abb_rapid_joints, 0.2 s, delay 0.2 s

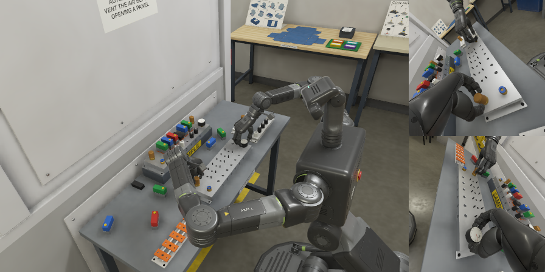R joints 103 62 -93 119 95 -54 -3, 443 -164 64, 0 0 -100, 52 86 0, 33, tips 14 22 124, 24 70 126, 7 70 125, -10 42 56, -22 42 51. L joints 98 50 -87 92 116 -67 -46, 504 168 69, 0 1 -100, -10 100 1, 25, tips 14 -27 124, 24 -67 125, 5 -67 125, -10 -43 56, -22 -42 51. Torso joints 212. Base. Camera -56 893 970, 46 -66 -60, -84 -53 -6
T_ROB_R: MoveAbsJ [103.1,61.8,-92.8,118.6,94.9,-53.9,-2.6], vmax, fine, tool0;
T_ROB_R: g_MoveTo 33.2;
T_ROB_R: Set_thumb [13.9,22.1,124.5];
T_ROB_R: Set_index [24.4,70.3,125.9];
T_ROB_R: Set_middle [6.5,70.4,125.2];
T_ROB_R: Set_ring [-10.2,42.4,55.9];
T_ROB_R: Set_little [-21.8,41.9,51.0];
T_ROB_L: MoveAbsJ [98.4,49.9,-86.8,92.5,116.3,-67.5,-46.1], vmax, fine, tool0;
T_ROB_L: g_MoveTo 25.1;
T_ROB_L: Set_thumb [14.3,-26.6,123.6];
T_ROB_L: Set_index [24.2,-66.6,125.5];
T_ROB_L: Set_middle [5.4,-66.8,124.7];
T_ROB_L: Set_ring [-10.5,-42.7,55.9];
T_ROB_L: Set_little [-21.9,-41.7,51.1];
Set_torso [212.3];
Set_base [0.0,0.0,0.0];

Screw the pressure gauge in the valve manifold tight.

T_ROB_R: MoveAbsJ [105.1,58.7,-94.6,130.4,63.5,-67.4,58.6], vmax, fine, tool0;
T_ROB_R: g_MoveTo 18.3;
T_ROB_R: Set_thumb [16.9,28.1,123.4];
T_ROB_R: Set_index [23.4,65.2,124.9];
T_ROB_R: Set_middle [6.5,66.4,124.2];
T_ROB_R: Set_ring [-10.3,42.7,56.8];
T_ROB_R: Set_little [-21.2,41.2,51.4];
T_ROB_L: MoveAbsJ [106.9,55.8,-97.4,109.5,89.5,-52.6,9.9], vmax, fine, tool0;
T_ROB_L: g_MoveTo 26.9;
T_ROB_L: Set_thumb [15.4,-25.6,124.6];
T_ROB_L: Set_index [24.2,-67.3,125.5];
T_ROB_L: Set_middle [6.4,-67.8,125.7];
T_ROB_L: Set_ring [-10.4,-41.2,60.5];
T_ROB_L: Set_little [-21.0,-39.7,57.6];
Set_base [-0.1,-0.3,0.0];
